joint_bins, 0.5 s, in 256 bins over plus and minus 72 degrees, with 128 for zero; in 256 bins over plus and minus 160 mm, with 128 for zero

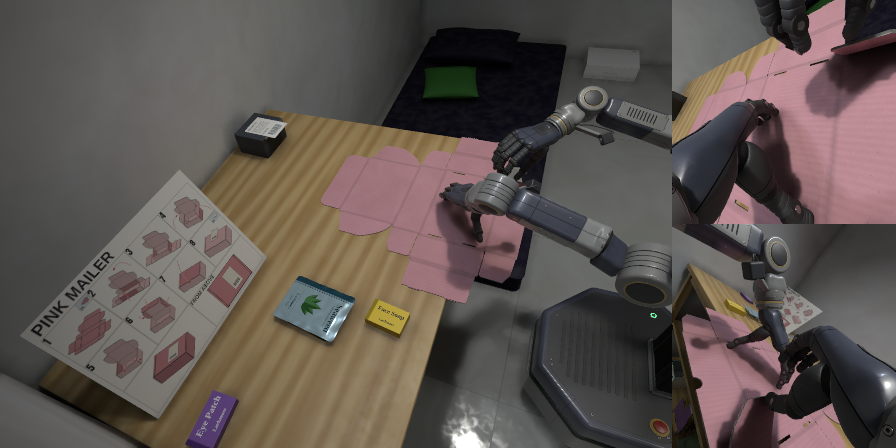R joints 14 -4 -7 106 63 -62 -67, 455 -69 866, 39 44 -81, 54 60 59, 43, tips 16 18 125, 21 76 125, 4 76 125, -12 77 122, -28 79 110. L joints -13 27 3 75 26 -75 -47, 534 28 786, 2 -1 -100, -56 83 -2, 96, tips 15 26 115, 21 -119 116, 4 -121 116, -13 -120 114, -29 -116 93. Torso joints 565. Base. Camera 474 750 1613, 34 -56 -76, -91 -38 -14

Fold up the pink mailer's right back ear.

137 166 137 96 138 103 122 117 127 128 128 128 128 128 128 128 128 128 128 128 128 128 128 127 119 127 138 126 140 125 255 128 128 128 128 128 128 128 129 128 128 128 128 128 128 128 128 128 128 128
